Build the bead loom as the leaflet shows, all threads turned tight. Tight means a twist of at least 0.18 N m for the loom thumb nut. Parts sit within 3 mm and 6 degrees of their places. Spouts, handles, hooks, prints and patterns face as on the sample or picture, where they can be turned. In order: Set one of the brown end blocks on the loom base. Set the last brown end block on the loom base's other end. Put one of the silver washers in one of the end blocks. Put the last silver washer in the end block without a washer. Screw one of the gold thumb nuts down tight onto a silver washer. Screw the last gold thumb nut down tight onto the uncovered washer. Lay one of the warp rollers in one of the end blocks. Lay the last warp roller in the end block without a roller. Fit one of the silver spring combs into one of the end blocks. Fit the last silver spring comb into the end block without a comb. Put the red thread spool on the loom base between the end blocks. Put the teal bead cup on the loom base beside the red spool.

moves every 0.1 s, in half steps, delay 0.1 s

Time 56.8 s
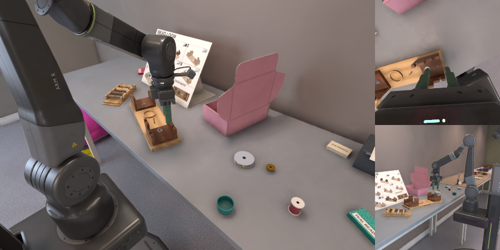C536 R483601398500600501529501404038e432485346

R599516423498430499500
R603518428500426497500
R605516435500424497500
R609516440500422497500
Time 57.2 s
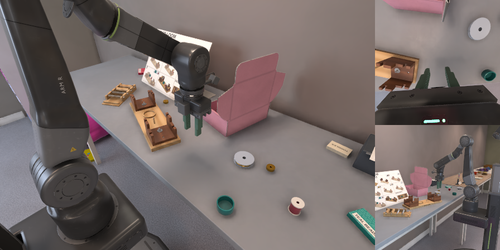C536 R504604382499600501574501432038e440486348

R613518448498424499500
R616518455497426498500
R618516461500428497500
R619516467500432497500
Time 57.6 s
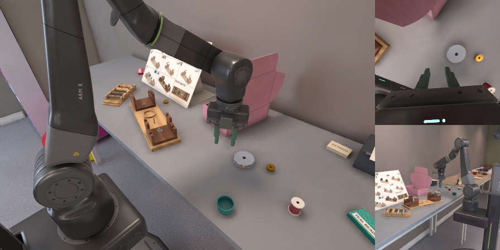C536 R529607371499600500599501483038e457490352

R619522471500438497500
R613528475500446497500
R594534478498462499500
R570538484498478499500
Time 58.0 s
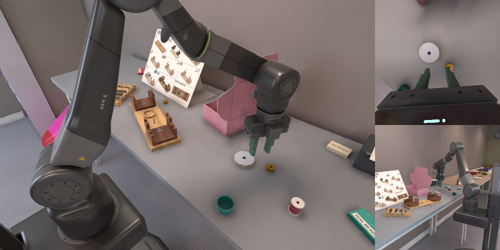C536 R555612365500600501596500526038e477499354

R543538491
R520534497
R506518499
R500504500
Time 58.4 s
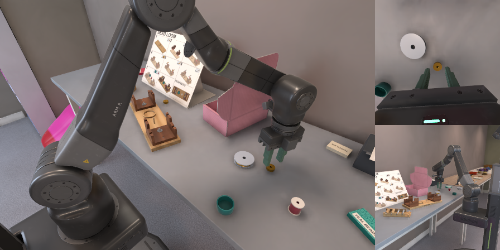C536 R563621363500600500595500532038e489507355

hold
hold
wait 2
R495500504
hold
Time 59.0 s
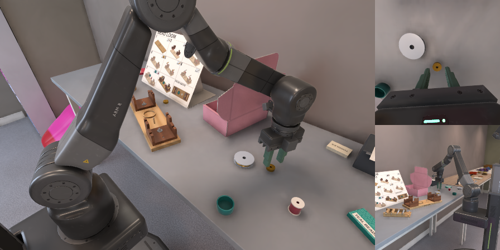C536 R563621363500600500595500532038e489507355

hold
hold
R496512499
R494528501
R496532502
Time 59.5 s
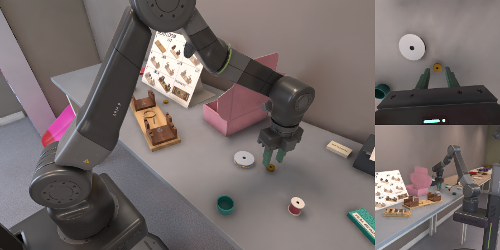C536 R563622364500600500595500532038e489507355

R497528500
R498516499
hold
hold
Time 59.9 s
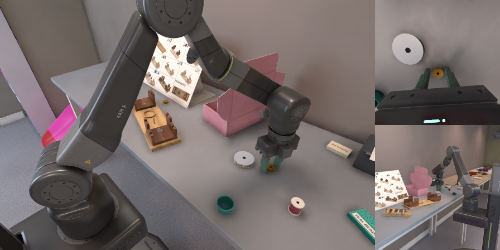C536 R562628364500600500595500532038e492510356

R497498500500500500478
hold
hold
hold
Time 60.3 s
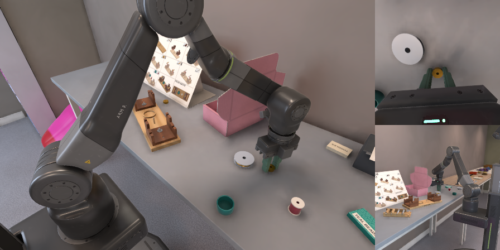C536 R562628364500600500595500532026e492510356

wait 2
R497480500
R496458499501498498500
R490438500501486498500
R478426504500474500500
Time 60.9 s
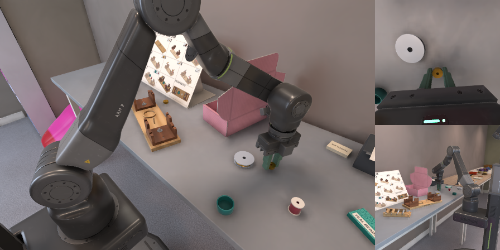C536 R562624364500600500594500533026e489508356

R450422511500460500500
R422428516500448500500
R399446521500440500500
R387466525500432500500
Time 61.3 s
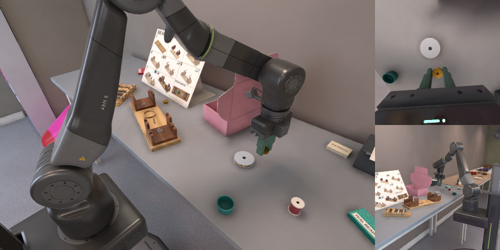C536 R552608366500600501581499559026e475498353

R380480527499426502500
R379488532499422502500
R380492537500420500500
R383492544500418500500
